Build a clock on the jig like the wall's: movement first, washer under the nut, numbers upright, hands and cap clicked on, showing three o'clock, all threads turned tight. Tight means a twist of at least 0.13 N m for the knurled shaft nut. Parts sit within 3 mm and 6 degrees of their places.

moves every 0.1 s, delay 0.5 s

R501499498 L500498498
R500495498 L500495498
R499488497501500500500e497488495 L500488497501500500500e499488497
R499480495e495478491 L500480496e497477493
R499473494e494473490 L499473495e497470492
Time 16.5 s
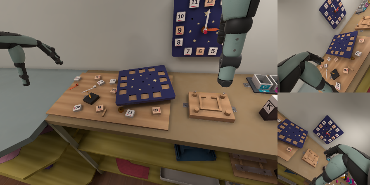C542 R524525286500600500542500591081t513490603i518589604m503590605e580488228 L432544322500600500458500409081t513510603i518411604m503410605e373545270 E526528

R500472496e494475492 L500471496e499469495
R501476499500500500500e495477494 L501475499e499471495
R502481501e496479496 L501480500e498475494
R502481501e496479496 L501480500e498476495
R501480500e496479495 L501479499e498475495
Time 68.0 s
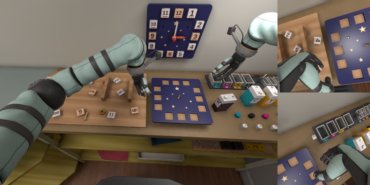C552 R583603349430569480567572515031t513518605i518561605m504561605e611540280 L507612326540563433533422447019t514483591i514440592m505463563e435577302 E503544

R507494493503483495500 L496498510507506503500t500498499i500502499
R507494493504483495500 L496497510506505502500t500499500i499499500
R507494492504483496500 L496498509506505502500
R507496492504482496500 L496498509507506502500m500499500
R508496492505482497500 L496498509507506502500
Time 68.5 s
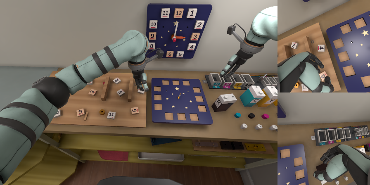C552 R588600346447577464565564541031t513518605i518561605m504561605e612538279 L505612333529572437531430435016t514481590i514443591m505463562e438576303 E503544

R508496492505483497500 L497498509507506502500
R508497492505483497500 L497498510507506502500
R508497491505483497500 L496498510507505502500
R508497491505483498500 L495499510507505501500e503506498
R507497492505482499500 L495499509507506501500
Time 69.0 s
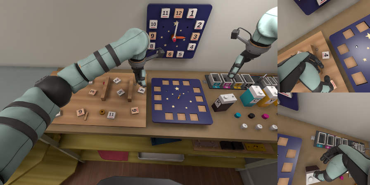C552 R593598342468584455552555566031t513518605i518561605m504561605e615537275 L503612339518580443526440424014t514480590i514442591m505464562e440575303 E503544

R507498491505482499500 L496499509507506501500
R508497491506483499500 L496499509507506501500
R509498491506483499500 L496500509507506501500
R509498491506483499500 L495500509507506501500
R508498491506483500500 L495500509507505501500
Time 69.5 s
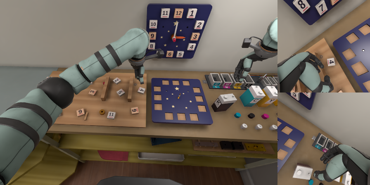C552 R599598338487589456529546584031t513518605i518561605m504561605e621537267 L501612345510587452519451415015t514480590i514442591m505463562e441576303 E503544

R508498491505483501500 L496501509507505500500
R509498491505483501500 L496501509507506500500
R509498491506482501500 L496502509507506500500
R509498491506482502500 L495503508507506500500
R509498491505483502500 L495503508507506500500
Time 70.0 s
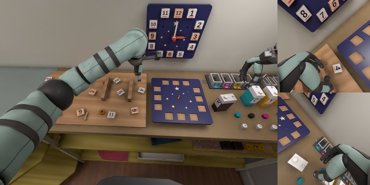C552 R605598334502594465500535594031t513518605i518561605m504561605e626537258 L499613352503593463510463408015t514480590i514442591m505463562e440578303 E503544

R509498491505483502500 L496504508507506500500
R509498491505482503500 L497506507507506499500
R509498491505482503500 L496507506506505499500
R509498491505483503500 L496507506507505499500
R510498491504483504500 L497507505507506499500
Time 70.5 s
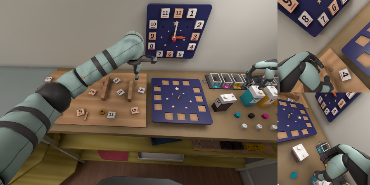C552 R610598330509597477467525591031t513518605i518561605m504561605e630537249 L497615358499597475499475403015t514480590i514442591m505463562e438580302 E503544

R510498491504482504500 L497509503507506499500
R510498491504482504500 L497510502507506499500
R510498491504482504500 L498511500506505498500
R510499491503482505500 L499511500505504498500
R508502493502485504500 L499511499504503499500
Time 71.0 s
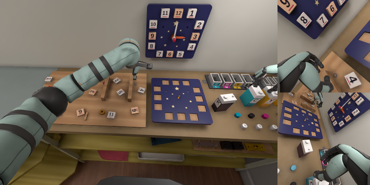C552 R616598326509599490438514577031t513518605i518561605m504561605e631537242 L496619362498599488488488401015t514480590i514442591m505463562e435583300 E503544

R505507495502489503500 L499509499502502500500
R503508496501493502500 L499506499
R501503497 L499502499
hold
hold
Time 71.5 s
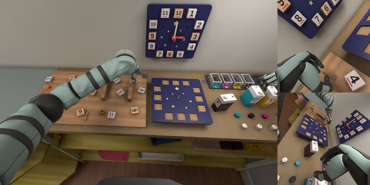C552 R622598322502600499415502553031t513518605i518561605m504561605e632538241 L495626364500600499479499402015t514480590i514442591m505463562e430587298 E503544

hold
Ri500501500m500499500
Rt499494501i499508502m500492497
Rt499483501i497519501m500482483
Rt500476499i496523499m501477467
Rt500477498i496520497m502483462
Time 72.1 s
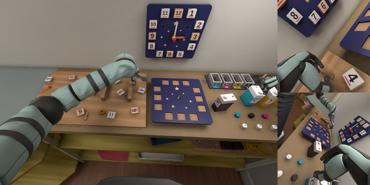C552 R623601321500600500411500546031t513518605i518561605m504561605e632541243 L495628364500600500478500403015t514480590i514442591m505463562e430589297 E503544

Rm501493474
Rm500498490
Rm500500496
hold
R495495500t501508500i500495501 L499496499t500504500i500496500
R490490502500502500500t501512496i500490498 L499492499
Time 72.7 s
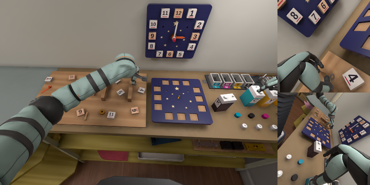C552 R623601321500600500411500546051t512497605i514583605m505538575e632541243 L495628364500600500478500403015t514480590i514442591m505463562e430589297 E503544

R479489506500505500500t500515490i500489495e498493502 L498487498
R464493511500508500500t500514487i500488488 L497484497500498499500
R454496514500510500500t500511490i500489488 L494483494500496499500
R450498515501510500500t501511495i501490492 L491483490500495500500
R449498515501510500500t501510498i501490497 L488485486500495500500
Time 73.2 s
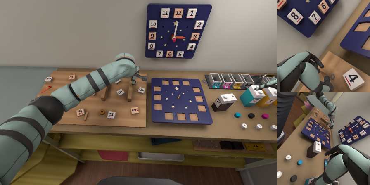C552 R622600321500600500411500546055t513493604i513586605m505536562e632541243 L495628364499600500478500403017t514481590i514440591m505463562e430589297 E503544

R450498515500511500500t500506499i501490499 L485488483500494500500
R450498516500511500500i500495500 L483490482500494500500
R449498516501511500500i500496500 L483492481500494500500
R449498515501511500500 L482494480500494501500
R450498515501511501500t500501500e485500532 L482496480499494501500
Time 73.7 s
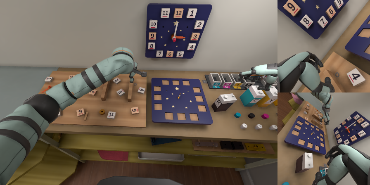C552 R601598328500600500420500560026t514513591i513567592m505536562e631539245 L493620361500600500483500401021t514483590i514438591m505463562e427587297 E503544

R450498516500511501500t500499500 L483497480499494500500
R450498516500511500500t501502500i501497499m500500499 L482498480500494500500
R450498515501512500500i500500499m500501500 L482498480500494500500
R450498515501512500500i500498499m500500499 L482498480499494500500
R450498515500511500500i499501500m500500501 L482499480499494500500
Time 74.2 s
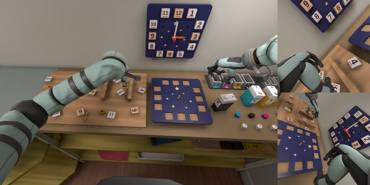C552 R573598338500600500434500575017t513518590i514559592m505536562e627540258 L484616351500600501495501400021t514483590i514438591m505463562e419590293 E503544

R450498516500511500500t500501500i500501501 L483500480500494500500
R451499516501511500500 L483501480500494501500
R451499516501511500500 L483501480499494501500
R451501515501512500500 L483502480499494500500
R451504515500512500500 L483504481500494500500
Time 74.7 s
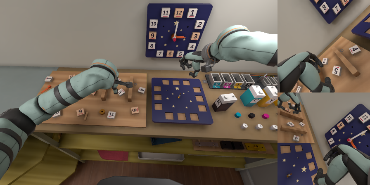C552 R546597347500600500451500587015t514520590i514557591m505537562e615540277 L474615340501600500506500400021t514483590i514438591m505463562e411592288 E503544

R453510515500511500500 L484505482500494500500
R456517514501511501500e448510515 L486506484500495500500
R463526512501511501500e450516511 L489509486499495501500
R471536510501511500500 L492511488499496501500
R480542506500511500500 L495511492500496500500
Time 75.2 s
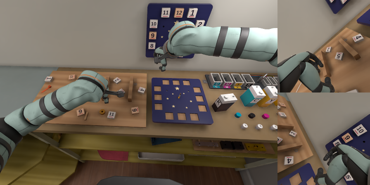C552 R519598356501600500471500596014t514521590i514558592m505537563e592541294 L465617330500600500518500402021t514483590i514438591m505463562e403594281 E503544

R489540503500510501500 L497511495500497500500
R496536501501508501500 L500511497500498500500
R500530500501505500500 L501510498
R502519499500502500500 L501506499
R502508498 L501502499
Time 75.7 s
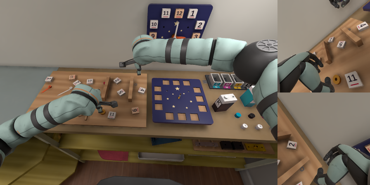C552 R498613363501600500491500600014t514521590i514558592m505537563e565549302 L459623323500600500527500404021t514483590i514438591m505463562e398597274 E503544

hold
hold
R501498499
hold
R501498499
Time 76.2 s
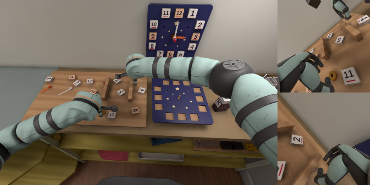C552 R495628364500600500501500600014t514521590i514558592m505537563e555561301 L458628322500600500529500404021t514483590i514438591m505463562e397599271 E503544

R503498499 L502498499
L503498499
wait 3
R502508499500501500500
R503518499
R502518499
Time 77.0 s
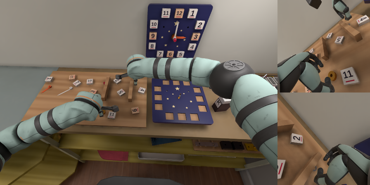C552 R496629364500600500500500600014t514521590i514558592m505537563e555561301 L459628322500600500529500404021t514483590i514438591m505463562e398600271 E503544

R501514498
R501506499
R501501498
hold
hold
Rt500503500i500497500
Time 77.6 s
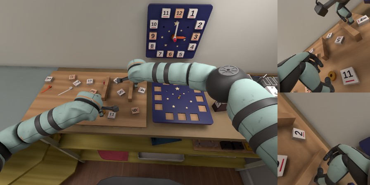C552 R496635364500600500501500600014t514521590i514558592m505537563e554565300 L459628322500600500529500404021t514483590i514438591m505463562e398600271 E503544

Rt500505500i500495500
Ri500495500
Ri501495500
Ri501495500
Ri501495500
Rt500502500i500495500
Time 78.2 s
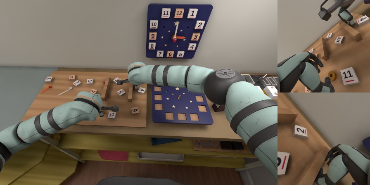C552 R496637364500600500501500600014t514521590i514558592m505537563e554567300 L459628322500600500529500404021t514483590i514438591m505463562e398600271 E503544

Rt500503500i500495500
Ri500495500
Rt501500499i501498498m500500499
R501499499t501503498i501496497m500500497
hold
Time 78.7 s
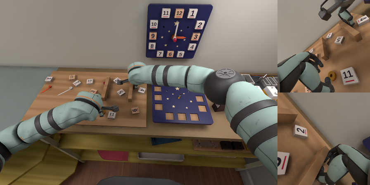C552 R496637364500600500501500600005t514526591i515550592m505537563e554567300 L459628322500600500529500404021t514483590i514438591m505463562e398600271 E503544

Rt501506498i501495498m500500497
Rm500500497
R501499499
Rt500505498m500500497
hold
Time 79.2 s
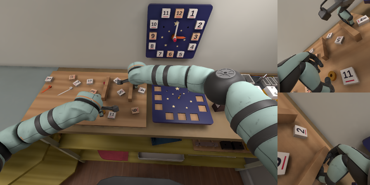C552 R496637364500600500501500600004t515526591i516548592m505537562e554567300 L459628322500600500529500404021t514483590i514438591m505463562e398600271 E503544

hold
Rm500500498
hold
hold
R501495498
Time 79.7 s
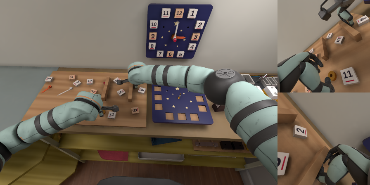C552 R496637365500600500501500600004t515526591i516548592m505537557e554567300 L459628322500600500529500404021t514483590i514438591m505463562e398600271 E503544

R500491498500501500500
R500489498
R501489498
R502488499
R501489499
hold
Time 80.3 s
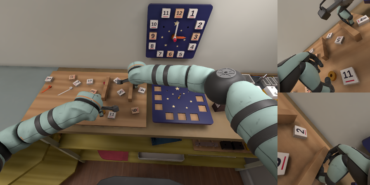C552 R496636364500600500502500600004t514526591i516548592m505537555e554566300 L459628322500600500529500404021t514483590i514438591m505463562e398600271 E503544

R501497499
hold
hold
R502486498500498501500
R505473496500496501500
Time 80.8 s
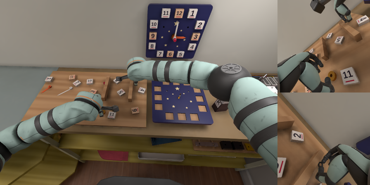C552 R496631364500600500502500600004t514526591i516548592m505537555e555563301 L459628322500600500529500404021t514483590i514438591m505463562e398600271 E503544

R517467489500493500500 L501498499
R530466482500490500500
R540474477500488500500e554478494
R546484474500487500500e557483488
R548492472499488500500
R548496471499488500500
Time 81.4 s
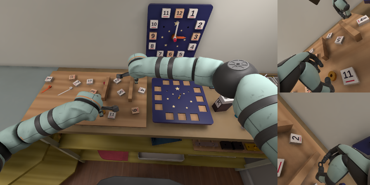C552 R497626364500600500499500600004t514526591i516548592m505537555e559560301 L459628322501600500529500404021t514483590i514438591m505463562e398600271 E503544

R548498471499487500500
R548499471499487499500
R545499473499489499500
R538500477499490500500
R527505484499493500500
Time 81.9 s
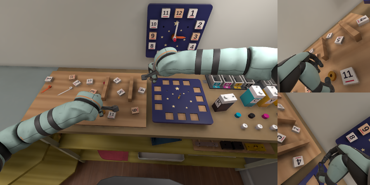C552 R518614352500600501478499598004t514526591i516548592m505537555e588550297 L459628322500600500529500404021t514483590i514438591m505463562e397600271 E503544

R516510490499496500500
R507507495
hold
R500499499
hold
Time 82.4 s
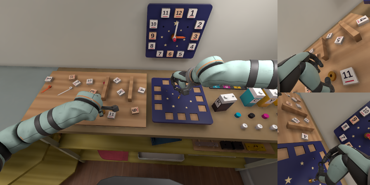C552 R542614338500600501457499590004t514526591i516548592m505537555e612547280 L458628322500600500529500404021t514483590i514438591m505463562e397600271 E503544

hold
hold
R499499499
Rt501505498m500501499e498498502
hold
hold
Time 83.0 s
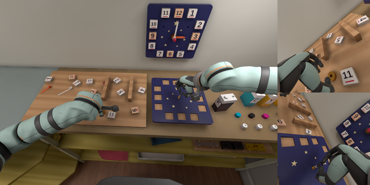C552 R546617335500600500454500589004t514526591i516548592m505537555e616547277 L459628322500600500529500404021t514483590i514438591m505463562e397600271 E503544

hold
R500502500501500500500
R500506501
R500508501
R500508500
R500507499
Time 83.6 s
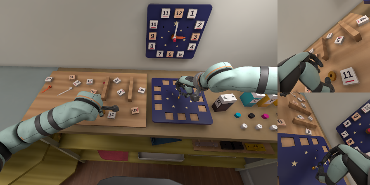C552 R546618335500600500454500589004t514526591i516548592m505538554e615547277 L459628322500600500529500404021t514483590i514438591m505463562e397600271 E503544

R500506499
hold
hold
hold
R499499499500500499500
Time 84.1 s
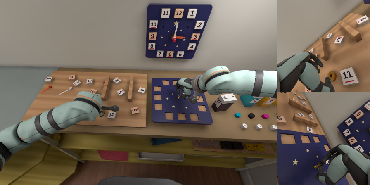C552 R546622336500600501454499589004t514526591i516548592m505538554e615550278 L459628322500600500529500404021t514483590i514438591m505463562e397600271 E503544

R499500499
R500501499
R500502499
R500503499
R500504499
R500504499
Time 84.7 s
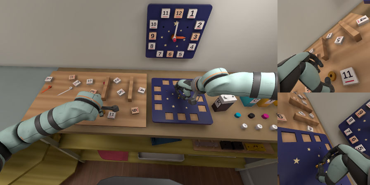C552 R546623336500600501454500589004t514526591i516548592m505538554e615551278 L459628322500600500529500404021t514483590i514438591m505463562e397600271 E503544

R500503499
R500501499
hold
hold
L499509499
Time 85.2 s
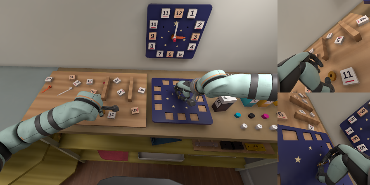C552 R546626336501600501454500589004t514526591i516548592m505538554e614552278 L459628322500600500529500404021t514483590i514438591m505463562e397600271 E503544

L499519499
L500519499
L500514499
Rt502506497 L500507499
hold
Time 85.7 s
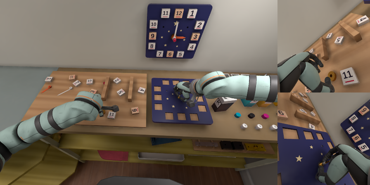C552 R546627336501600501454500589004t514526591i516548592m505538554e614553278 L459628322500600500529500404021t514483590i514438591m505463562e397600271 E503544

L500499499
hold
Rt500504498i500497498 Lt500497500i500502500
Rt500501499i500499499 Lt500495500i500505500
Rt500499500i500501500
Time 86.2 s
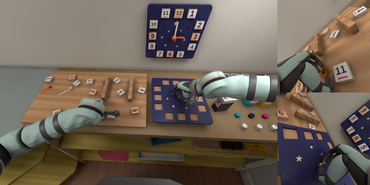C552 R546627336501600501454500589004t515526591i516548592m505538554e614553278 L458637322500600500529500404021t514483590i514438591m505463562e397602268 E503544

Rt500498500 Li500504500
Rt500497500i500502500 Lt500498500i500504500
Rt499494501i499508500m500499503 Li500504500
Rt499496500i499508499m500500505 Lt501498500i501505500
Rt500499500m500500505 Lt500501500i500501500
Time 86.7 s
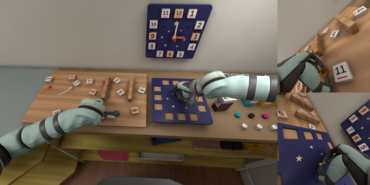C552 R546627336501600501454500589004t515526591i516548592m505538554e614553278 L458637322500600500529500404018t514482590i514440591m505463562e397602268 E503544

Rt500501499m500500505 Lt500498499i500502499m500500498
Rt500501500m500499504 Lt500495498i501504498m500500497
R499497499 L500497499
R500487499501498500500m500500502 L500488499t501494498i501506498m500500497
R501476499501497500500 L501478499500501500500m500500497
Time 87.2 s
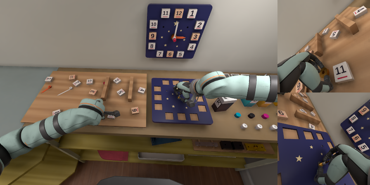C552 R546627336501600501454500589012t515521591i515554592m505537556e614553278 L458637322500600500529500404012t514478590i514445592m505463562e397602268 E503544

R505465497500494500500 L504467500500503500500i501507497e503491514
R510457496499491500500 L509460502500504500500m500500497e507488520
R519456495499489500500 L517459504500504501500e516489526
R528460493500489500500 L526462505500504501500
R538469490500489500500 L534470507500505500500m500500498
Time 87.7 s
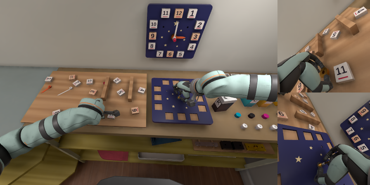C552 R546625336501600501453499588012t514522591i515557591m505536562e615552278 L458635322500600500529500404011t514477590i515445591m505463559e397601269 E503544

R544477489499488500500 L540477509500505500500e531482534
R547485489499488500500 L544485510500504500500e533479532
R549492489500488500500 L545490511500504500500m500499498e537488524
R549496488500489500500 L545495510500505499500e540497517
R549498487499489500500 L545498510500505499500e540500512
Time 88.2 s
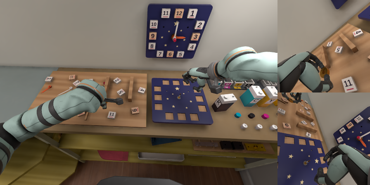C552 R554604334501600501439500579013t514522591i515557591m505537562e621537269 L466616324500600500523500403011t515477590i515445592m505463556e404596280 E503544

R548498488499488500500 L544498510501505499500
R546498489500489500500 L542498510501505499500
R541498489500490499500 L538499509500504499500
R535499490500491499500 L532500507500503499500
R524504493500494500500 L521505504501502499500
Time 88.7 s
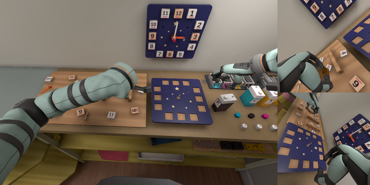C552 R580597328500600501423499564013t514522591i515557591m505537562e629534251 L489609330499600500514500401011t515477590i515445592m505462553e423589295 E503544

R513508496500497500500 L511509502501502499500
R505506498 L503507501
hold
hold
hold
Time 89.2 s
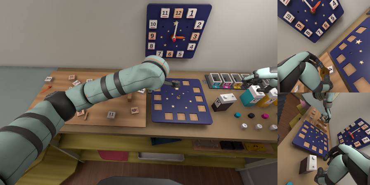C552 R604597323500600501412500548013t514522591i515557591m505537562e631535243 L511609336499600499506499400011t515477590i515445592m505462553e442586299 E503544

hold
hold
R498498499 L498498499
hold
hold
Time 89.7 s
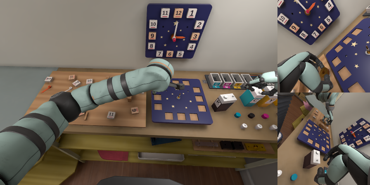C552 R608600322500600501411500546013t514522591i515557591m505537562e631536243 L515612337500600500505500400011t515477590i515445592m505462553e444587299 E503544

hold
B500496500
B500484500
B501468500
L504499498 B501456501
B501450501
B501450500
